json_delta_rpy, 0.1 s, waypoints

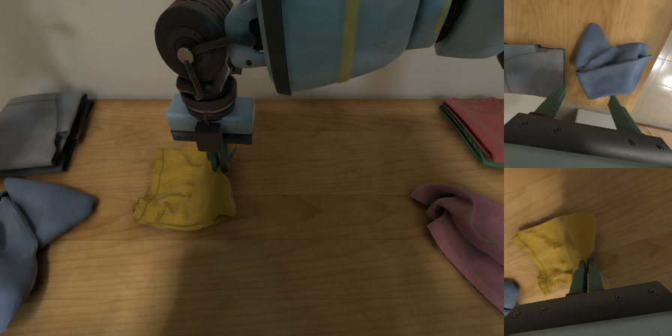R 477 54 82, 0 1 -100, -7 -100 -1, 5. L 415 450 205, 1 -1 -100, -100 0 -1, 78. Base. Head 0 52. Camera 221 0 397, 62 0 -79, 0 -100 0

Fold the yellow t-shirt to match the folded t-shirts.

{"right": {"position": {"x": 1.0, "y": 13.1, "z": 26.0}, "rotation": {"roll": 2.2, "pitch": 0.1, "yaw": 0.0}}, "left": {"position": {"x": 0.9, "y": -0.4, "z": -0.7}, "rotation": {"roll": -0.1, "pitch": 0.1, "yaw": -0.4}}, "base": {"forward": 0.0, "left": -0.3, "turn_left": 0.0}, "head": {"pan": -0.3, "tilt": 0.1}}
